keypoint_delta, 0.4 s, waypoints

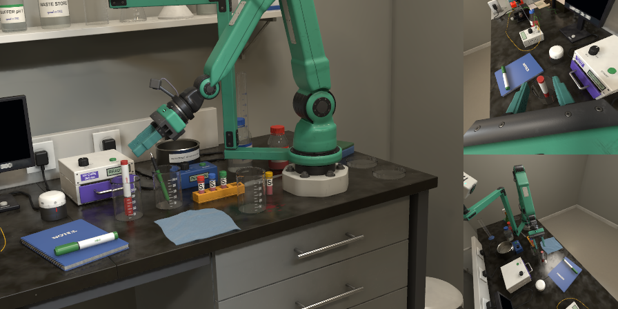R -243 379 1437, -78 57 -26, -31 0 95, 47. Camera 1445, -1 27 96, 100 5 0

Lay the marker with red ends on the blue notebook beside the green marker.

R477534493499500504503500494
